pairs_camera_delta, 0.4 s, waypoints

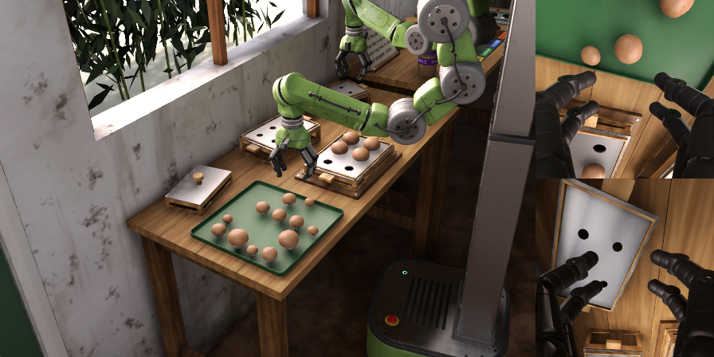R 313 -385 2118, 5 85 53, 81 28 -52, 54, tips 18 -35 146, 18 35 146, -18 34 146, -18 -35 146. L 75 -19 1632, 6 84 54, -92 -16 35, 60, tips 19 38 146, 18 -38 147, -18 -38 147, -18 37 147. Base. Camera 960, -5 -84 -54

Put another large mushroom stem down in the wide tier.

R: position x=+0 y=+0 z=+0 rotation rx=+0.1 ry=+0.0 rz=+0.0 grip=+1 thumb thumb_x=+0 thumb_y=+1 thumb_z=+0 index index_x=+0 index_y=-1 index_z=+0 middle middle_x=+0 middle_y=+0 middle_z=+0 ring ring_x=+0 ring_y=+0 ring_z=+0 | L: position x=-32 y=+90 z=-116 rotation rx=-1.0 ry=-7.2 rz=-4.4 grip=+1 thumb thumb_x=+0 thumb_y=+0 thumb_z=+0 index index_x=+0 index_y=+0 index_z=+0 middle middle_x=+0 middle_y=+0 middle_z=+0 ring ring_x=+0 ring_y=+0 ring_z=+0 | base forward=+0 left=+0 turn_left=+0.0
